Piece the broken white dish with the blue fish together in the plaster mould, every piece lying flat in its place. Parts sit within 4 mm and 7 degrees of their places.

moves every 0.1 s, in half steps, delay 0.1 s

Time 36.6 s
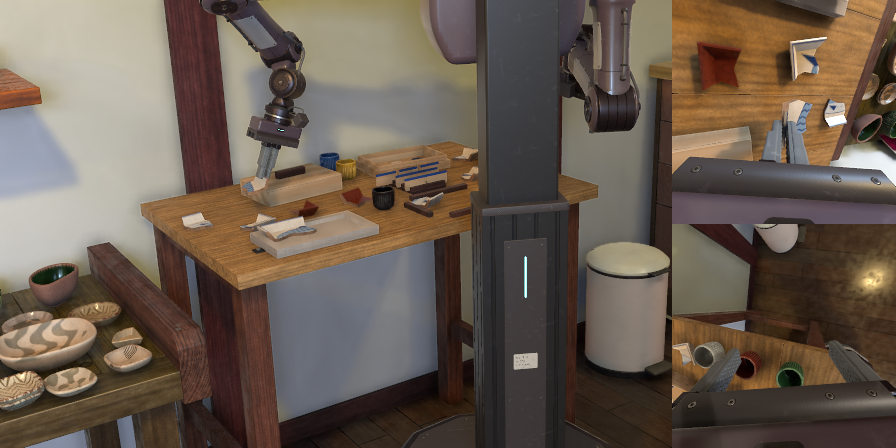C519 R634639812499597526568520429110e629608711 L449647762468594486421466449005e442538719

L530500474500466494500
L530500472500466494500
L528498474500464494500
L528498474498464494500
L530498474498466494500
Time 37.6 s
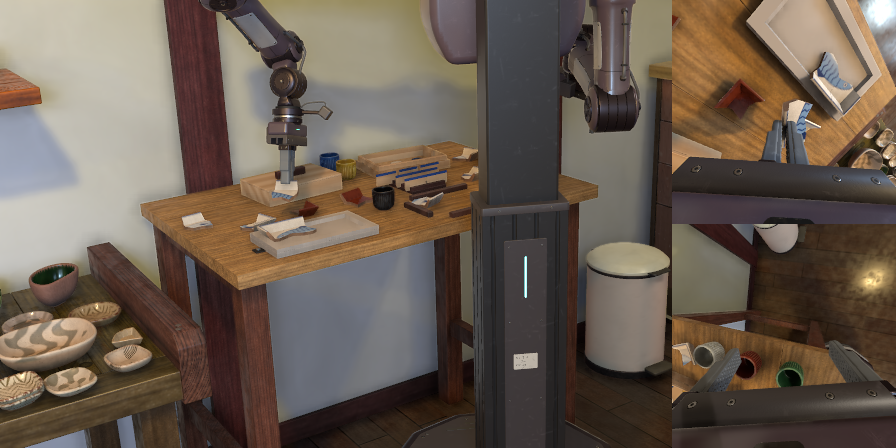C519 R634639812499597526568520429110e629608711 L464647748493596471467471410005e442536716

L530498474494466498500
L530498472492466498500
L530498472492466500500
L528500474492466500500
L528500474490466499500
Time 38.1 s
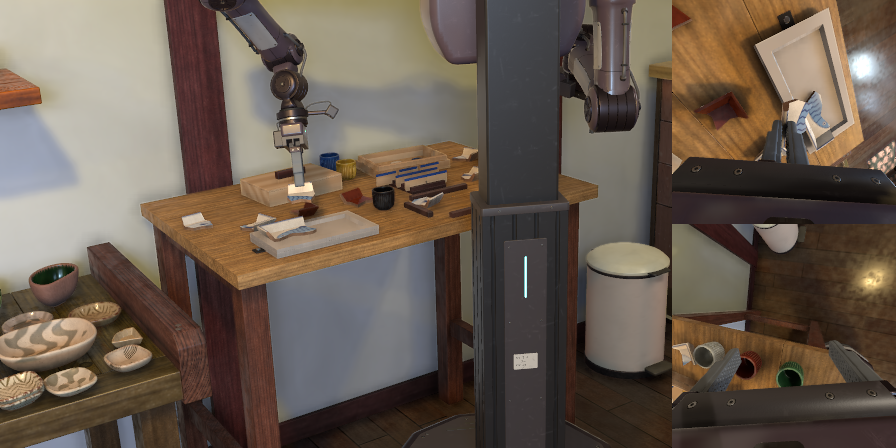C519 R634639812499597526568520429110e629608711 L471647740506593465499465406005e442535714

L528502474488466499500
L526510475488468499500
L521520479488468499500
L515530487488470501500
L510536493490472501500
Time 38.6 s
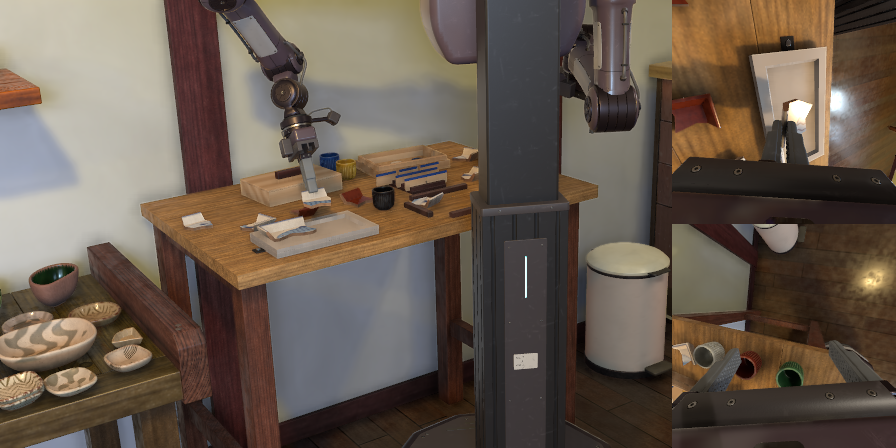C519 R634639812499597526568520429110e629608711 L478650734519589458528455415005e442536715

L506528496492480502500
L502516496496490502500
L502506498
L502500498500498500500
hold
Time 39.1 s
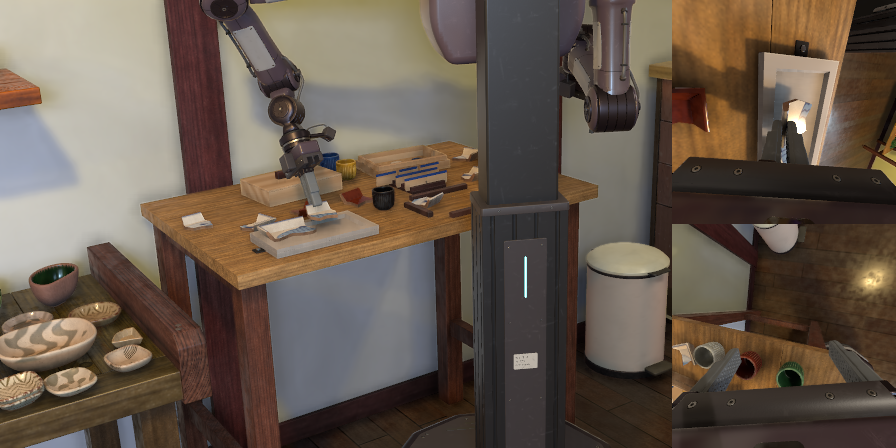C519 R634639812499597526568520429110e629608711 L479657733524586456541450424005e442540719

hold
L500510500
L500520500500502500500
L498520496
L492514494
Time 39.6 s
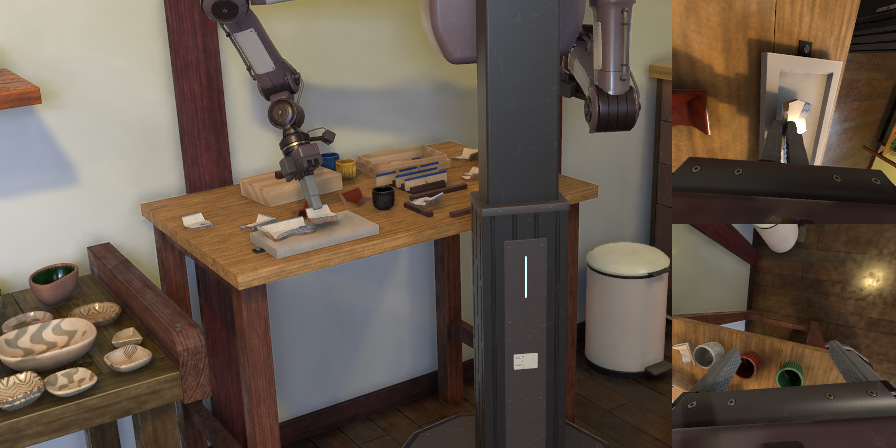C519 R634639812499597526568520429110e629608711 L479659733525586456541449424005e443542721

L494510494
L496506496
L498502496
L500502498500500500510
L500500498500500502506
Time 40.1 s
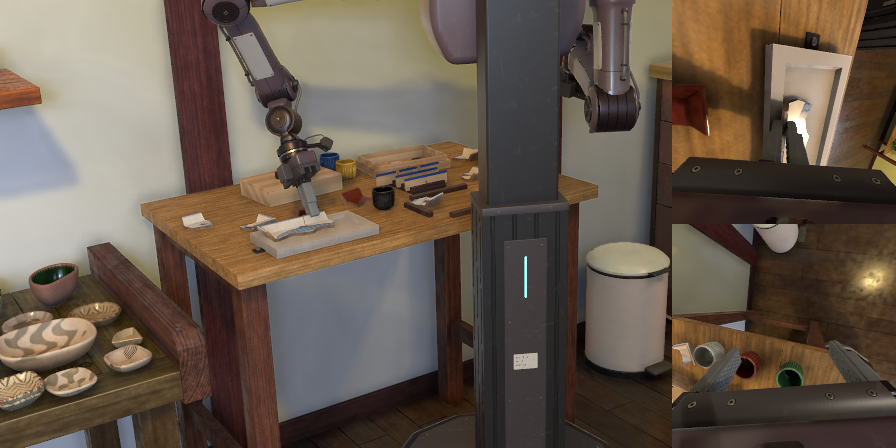C519 R634639812499597526568520429110e629608711 L477662732525586456541449424005e443543722

hold
L502500498502500500500
hold
L500502502
hold
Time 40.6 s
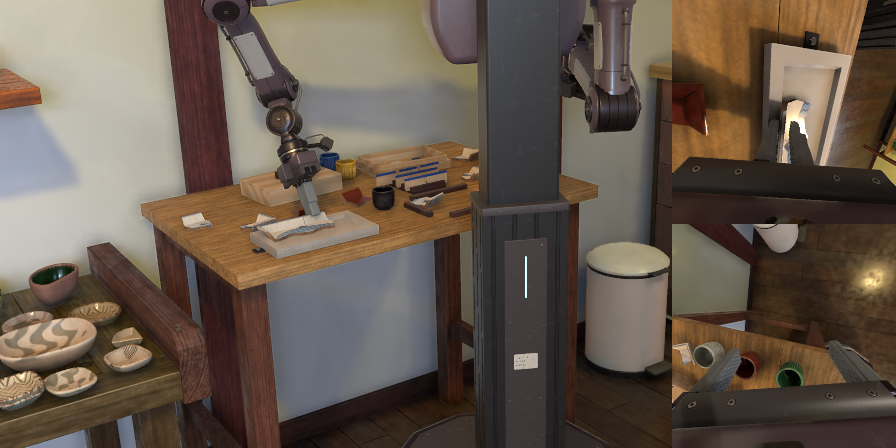C519 R634639812499597526568520429110e629608711 L477662732524587456541450424011e443542721

hold
hold
L498492502
L496480508500500500509
L487464515502500500500
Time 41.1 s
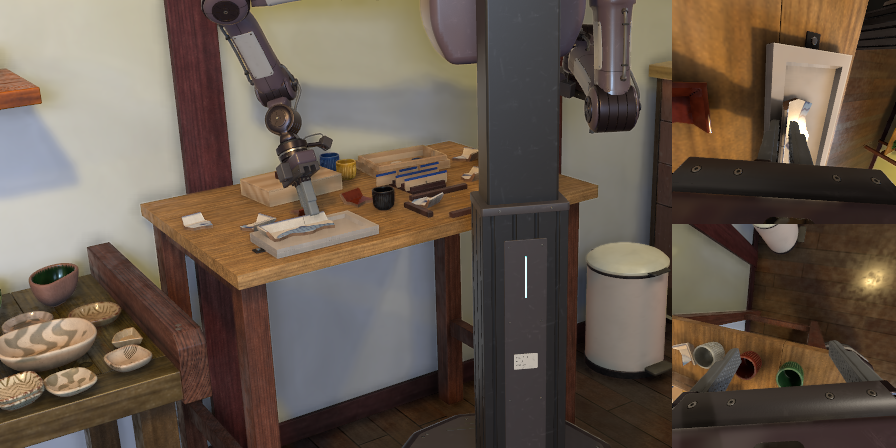C519 R634639812499597526568520429110e629608711 L476661732524586456541450424011e443542721

L477452523504498502500
L458452526504496504500
L442462529506496504500
L428478528508496506500
L418490525508496506500
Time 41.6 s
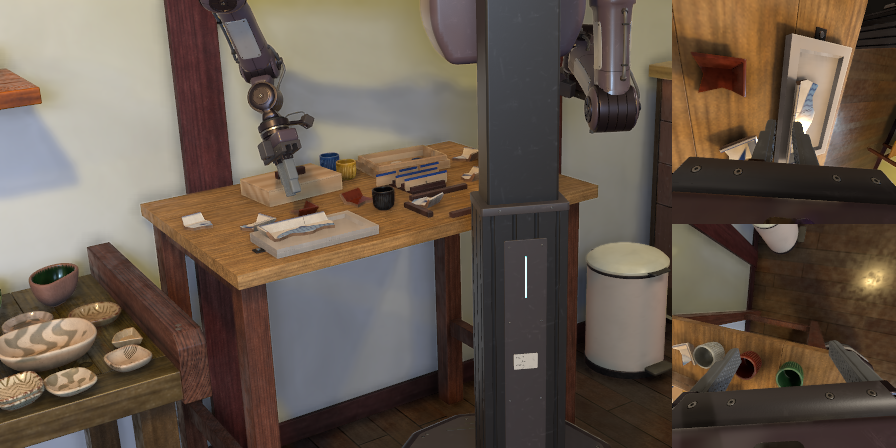C519 R634639812499597526568520429110e629608711 L465650740523589461545454423020e442536716

L416496523508496506500
L419498521508496506500
L419500521508496506500
L417500521510496507500
L417498521510496507500
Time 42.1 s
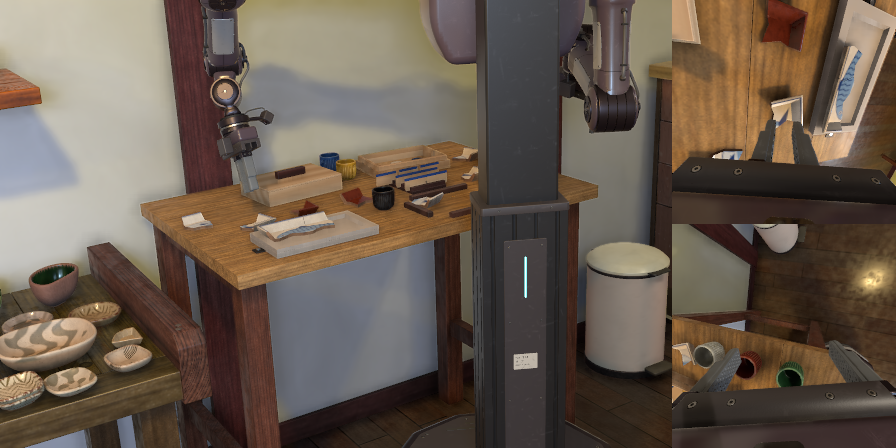C519 R634639812499597526568520429110e629608711 L441650747519593468550463422020e442536715

L416498523508496506500
L418498523508496506500
L421500521510496507500
L427508520510496507500
L439514516508496506500
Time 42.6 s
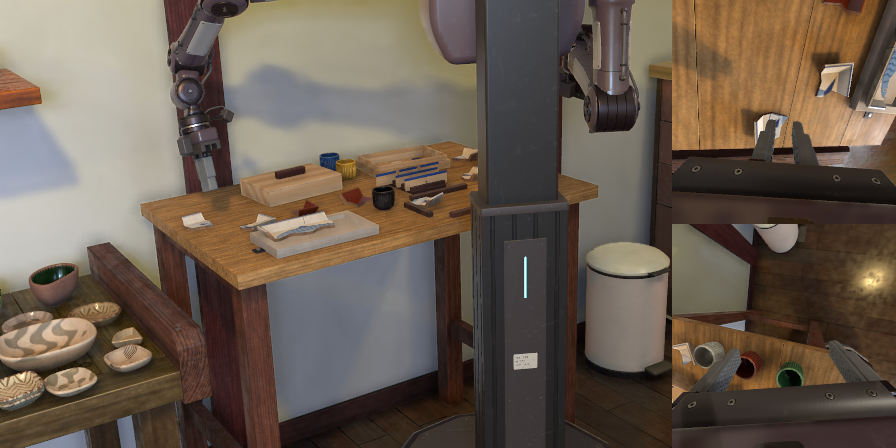C519 R634639812499597526568520429110e629608711 L418650754516596477555472421020e442539720

L459520512508496504500
L478524505508496504500
L492518500506498504500
L500510498
L502502498502500502500
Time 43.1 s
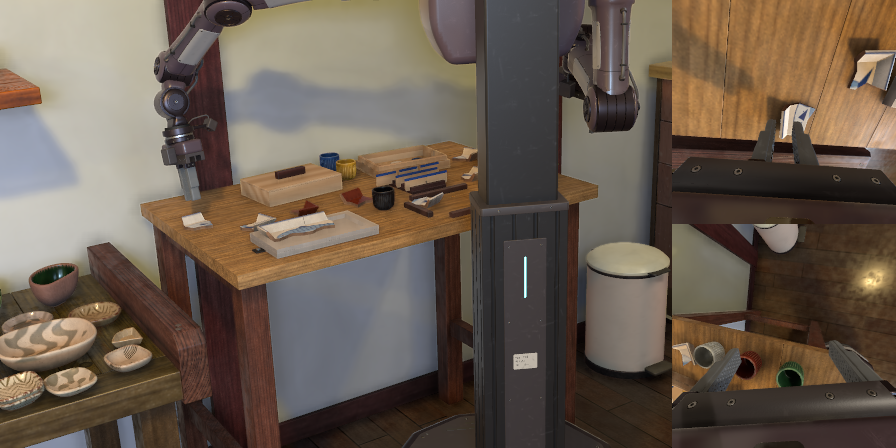C519 R634639812499597526568520429110e629608711 L409656757513598483558479421020e443544725

hold
L502498498
hold
L502502496
L499514488500498500500
L495528482
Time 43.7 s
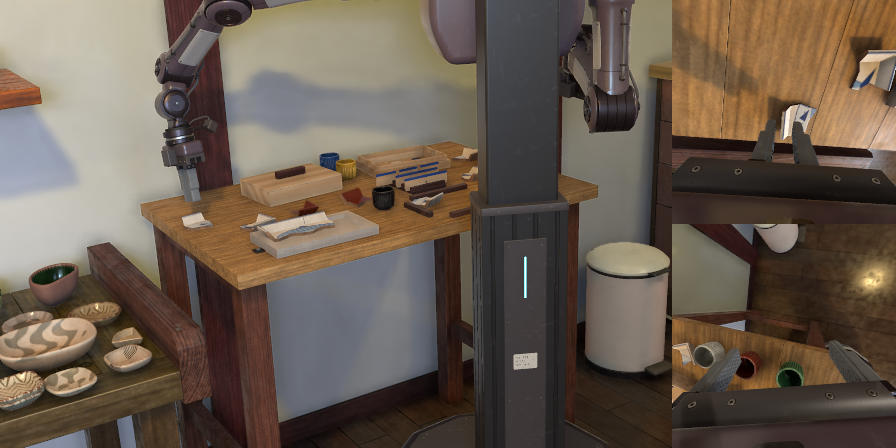C519 R634639812499597526568520429110e629608711 L409656756513598484558479421020e443544725

L497534484
L499530486
L501518490
L502508494
L504502498
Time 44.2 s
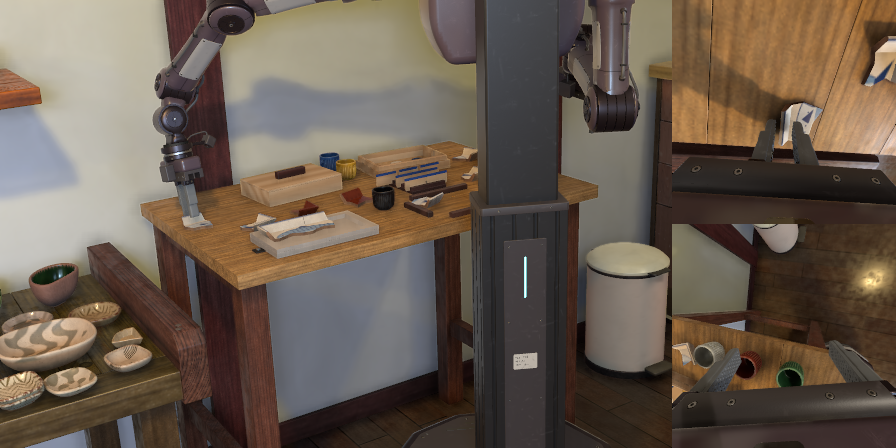C519 R634639812499597526568520429110e629608711 L408664753513598484559479422020e444548727

hold
hold
L502498498500500500480
hold
hold
hold
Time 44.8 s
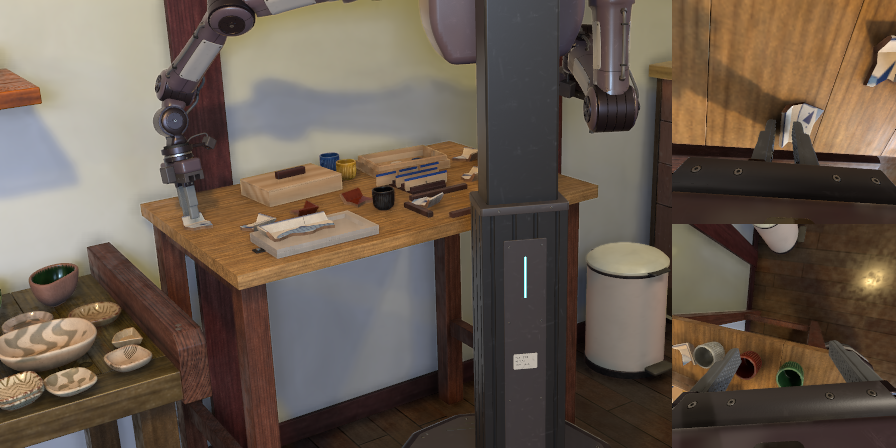C519 R634639812499597526568520429110e629608711 L408665753513598484559479422019e444549727

hold
hold
hold
hold
L502480498
L502458498500500502500
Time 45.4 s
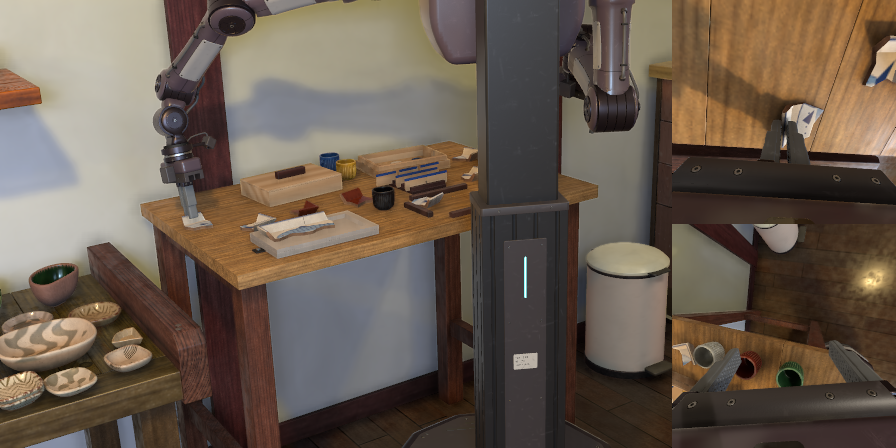C519 R634639812499597526568520429110e629608711 L408664753513598483559479422007e444549727

L502432498
L502414496
L502422496
L504448498
L504476498
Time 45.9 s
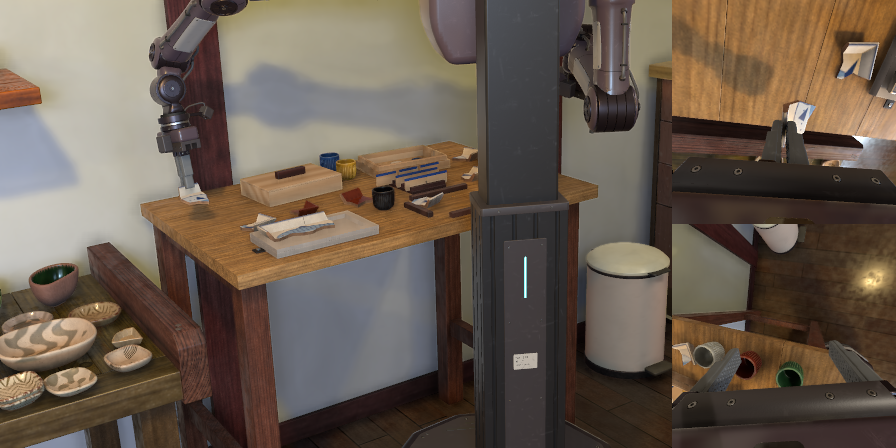C519 R634639812499597526568520429110e629608711 L408646753512598484559480422005e442538719

L502492500
hold
hold
B500500501
B499499507
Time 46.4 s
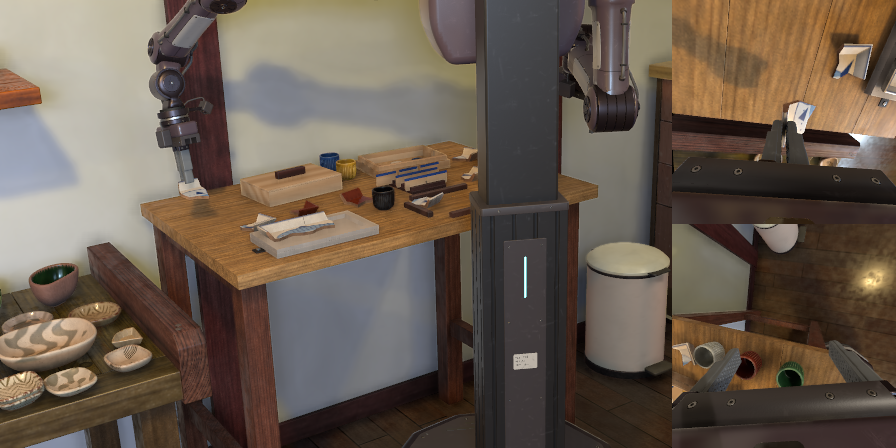C519 R634639812499597526568520429110e629608711 L408645753513598483559479422005e442537718

B498498520
B497496534
B496494546
B495493556
B494492563
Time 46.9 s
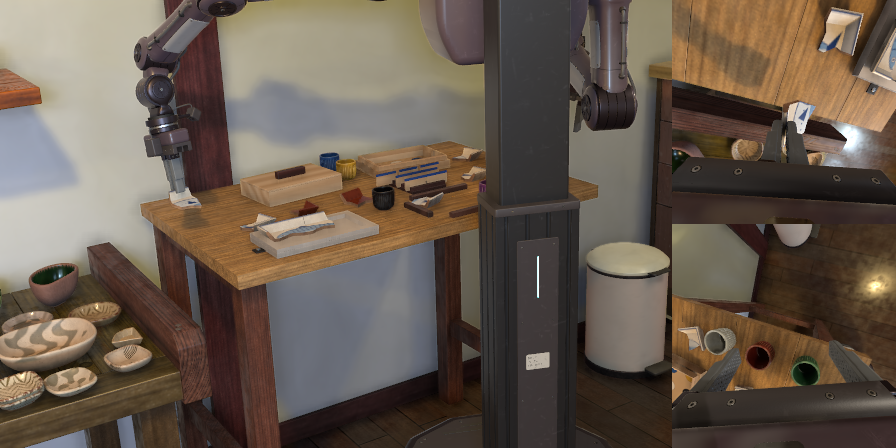C519 R622639817496597525576520438110e629608715 L405645731514598485568479430005e443537704

B494491569
B494491572
B494491572
B494491568
B494492563
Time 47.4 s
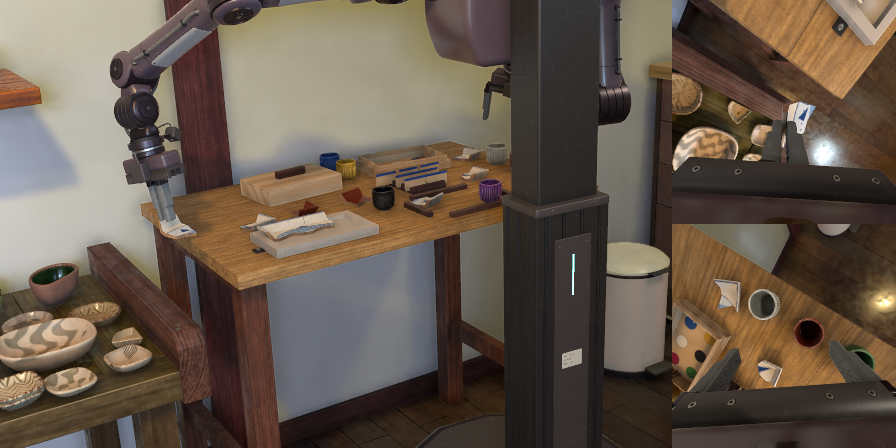C519 R595639823489597523590520460110e629608726 L409645682518598489584479450005e452537666

B495493555
B496494545
B497496532
B498498519
hold
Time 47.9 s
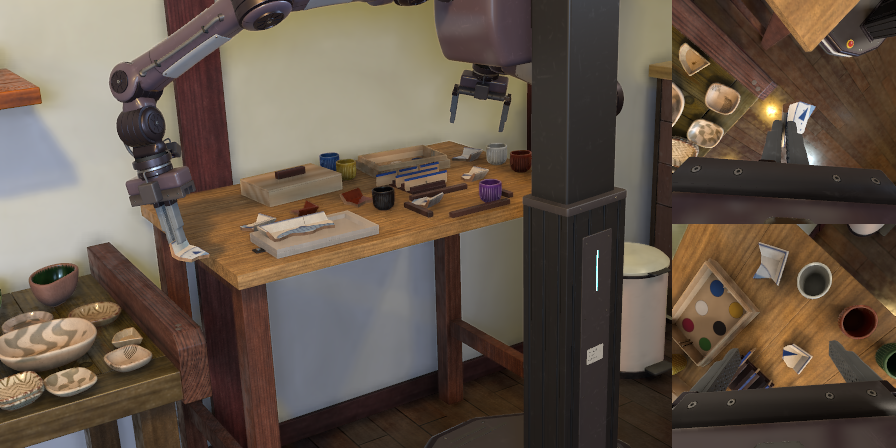C519 R577639822485597521595520476110e627608734 L418645651519598493592479466005e465537641

hold
hold
hold
hold
L508498502500494500500
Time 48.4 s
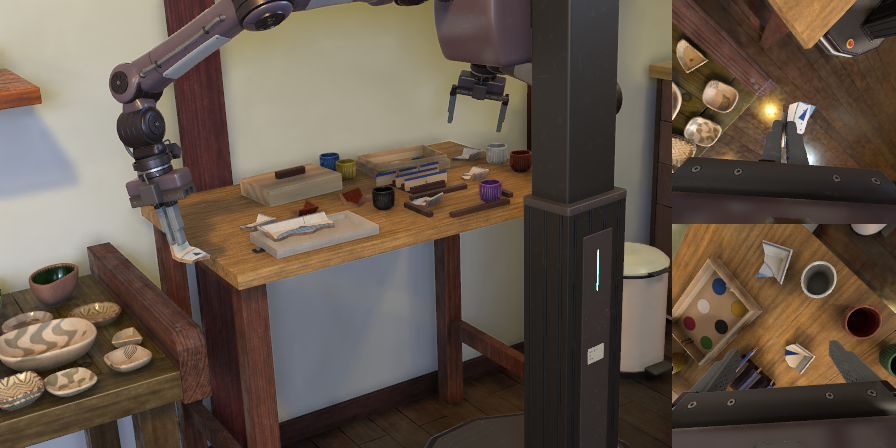C519 R576639823485597521595520477110e627608734 L418645651519598493592479466005e466537640

L512498509502486500500
L519496515502478498500
L529496522502468498500
L534498528504464498500
L536498530504462498500
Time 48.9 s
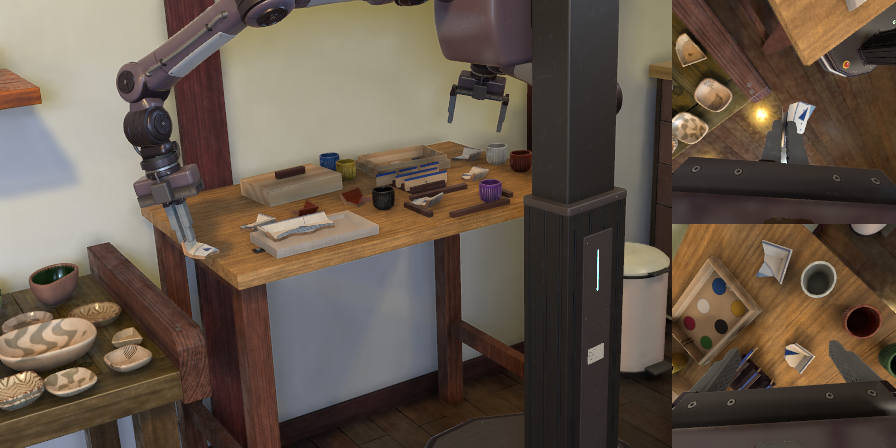C519 R576639822485597521595520477110e627608734 L423645655521598498597479486005e467535638

L538498532504462496500
L538498530504462496500
L538498530504462498500
L538498530504464498500
L536496530504462498500
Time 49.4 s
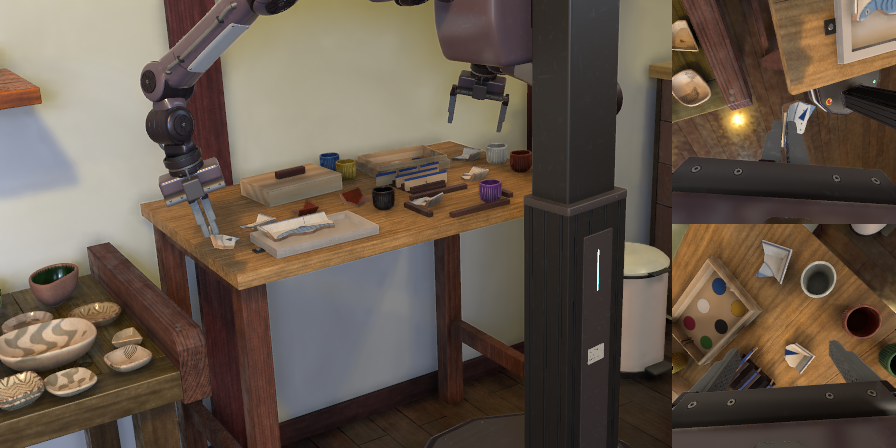C519 R576639822485597521595520477110e627608734 L433645664522597510595476520005e471530633

L536496530504462498500
L536498532504462498500
L536498532504462496500
L538498530504462496500
L536498530504462498500
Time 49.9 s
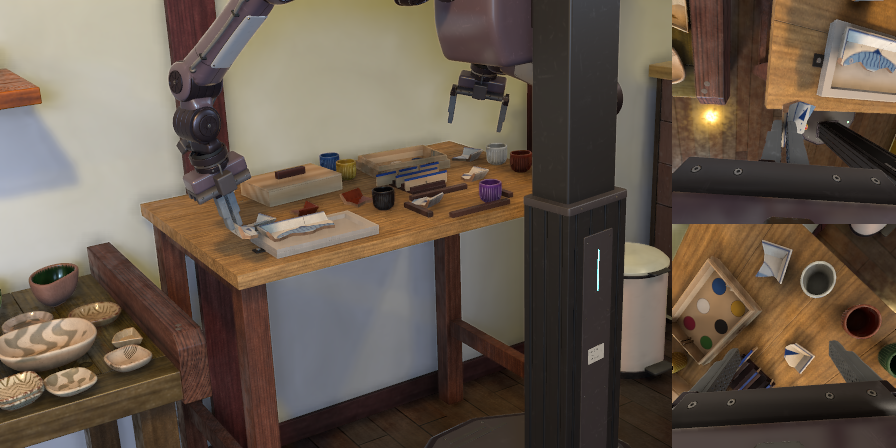C519 R576639822485597521595520477110e627608734 L443644672519596521581473552005e475526628

L536498532504462498500
L536496530504462498500e519496483
L538498530504464498500e519500483
L538498532504464498500
L538498530504462496500
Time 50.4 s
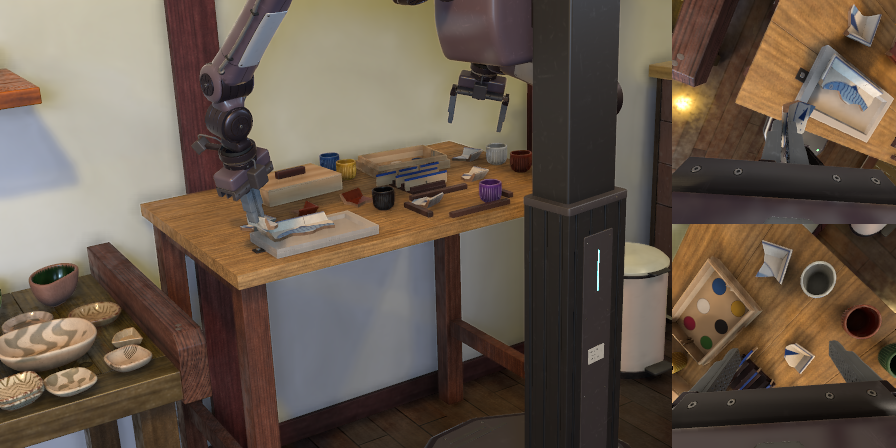C519 R576639822485597521595520477110e627608734 L453645681511595530557469576005e481523623

L536498530504462496500
L536498530504462498500
L536498530504462498500
L538498532504464498500
L538498532504464498500
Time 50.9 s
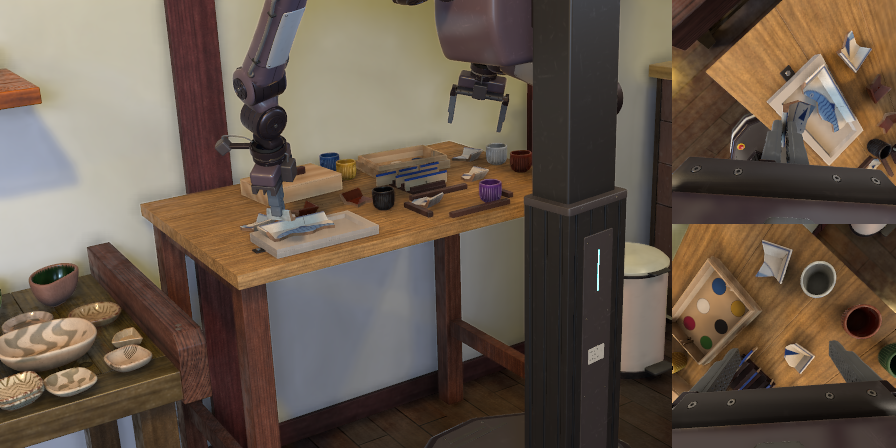C519 R576639822485597521595520477110e627608735 L462644690502593536524465590005e484523620

L536498530504462498500
L536498530504462498500
L538498530504462498500
L536502530504464498500
L532514528504464498500e479526513
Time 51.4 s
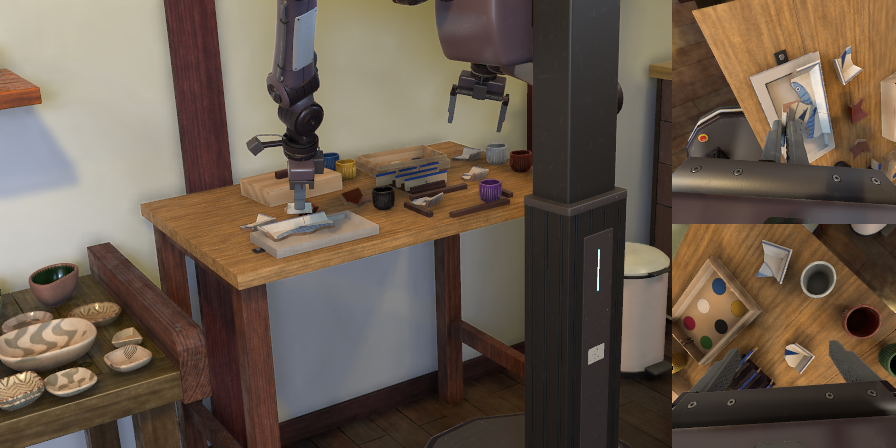C519 R576639822485597521595520477110e627608735 L472645698490592538489461592005e484524621

L529526524504462496500
L519536515504464498500
L512544507502470498500
L506534502502478498500
L504520500502488500500
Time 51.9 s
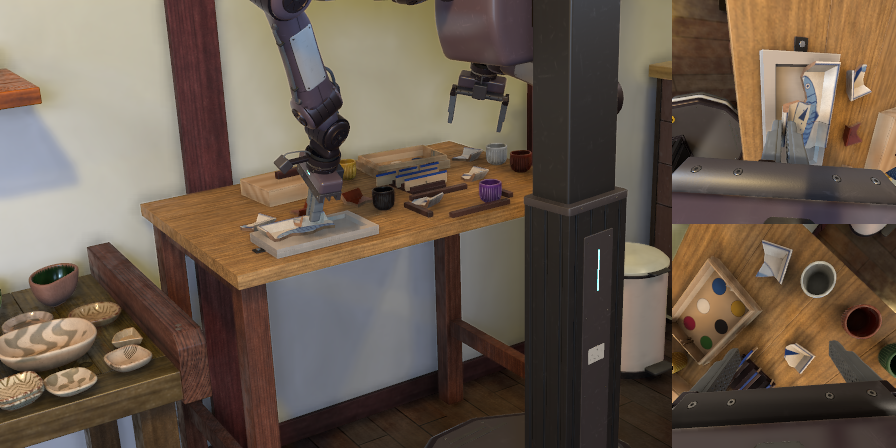C519 R576639822485597521595520477110e627608735 L477654703480591535460460582005e474532628

L504508498
hold
L502498500500500500500
hold
hold
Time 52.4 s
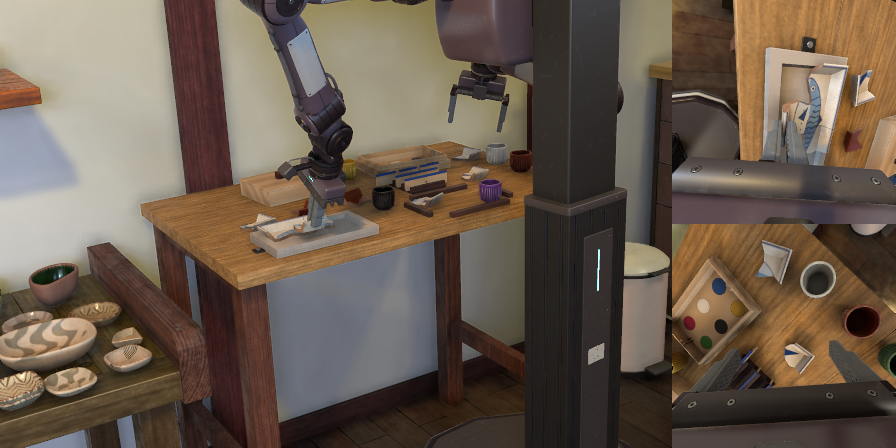C519 R576639822485597521595520477110e627608734 L478656703479591535457459580005e472534631

hold
hold
L502510500
L502520500502500502500
L500520504
L500516506
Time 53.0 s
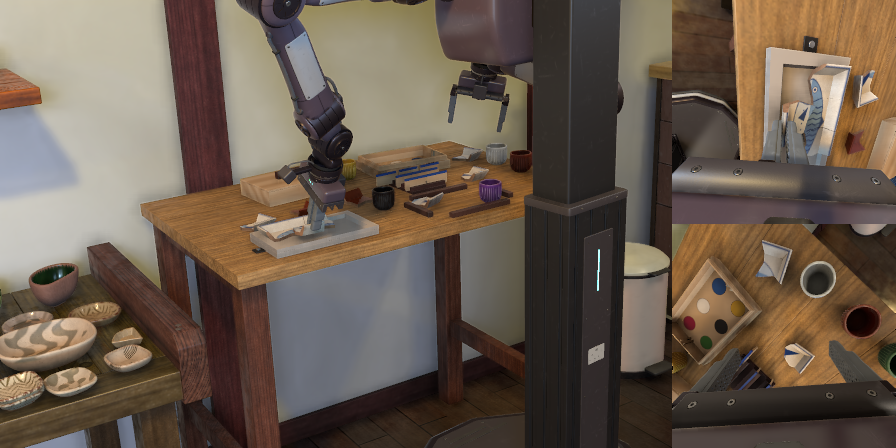C519 R576639822485597521595520477110e627608734 L477658703478591536457458580005e470536633

L502512504504498502500
L502508502506498502500
L502504500504500502500
L504502500502500502510
L504502500502500502506
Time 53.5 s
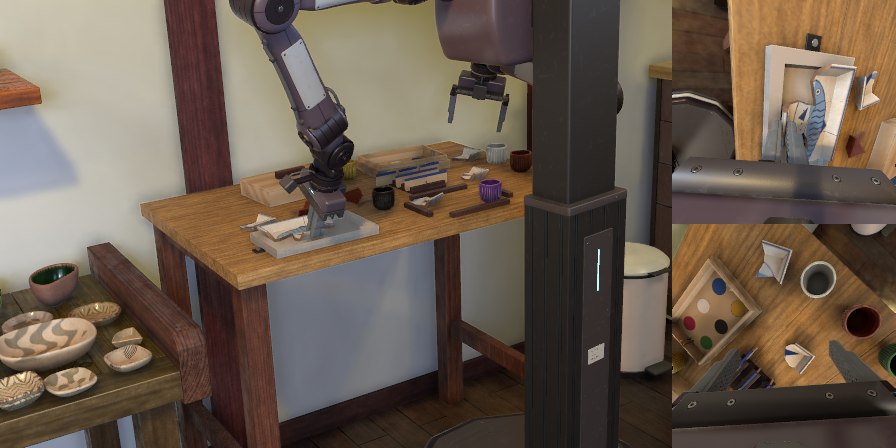C519 R576639822485597521595520477110e627608734 L477661704477589539457455578005e468538637

hold
hold
hold
L502500498
hold
